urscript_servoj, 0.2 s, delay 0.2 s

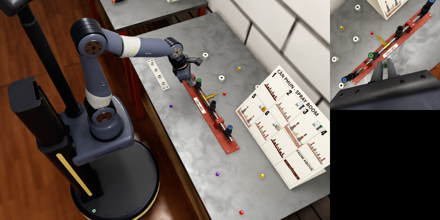R joints -2 11 104 -16 44 -143, 477 -27 160, 38 -18 -91, -43 -90 0, 15. Torso joints 473. Base. Camera 57 -695 1130, 22 50 -84, 92 -40 0
servoj([-0.0338, 0.1915, 1.8104, -0.2725, 0.7703, -2.5015])
rq_move(221)
set_torso([0.473])
set_base([0.000, 0.000, 0.0000])

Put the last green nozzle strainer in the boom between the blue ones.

servoj([0.1367, 0.3022, 1.6143, -0.2762, 0.8593, -2.4841])
rq_move(232)
set_base([0.000, 0.000, -0.0004])
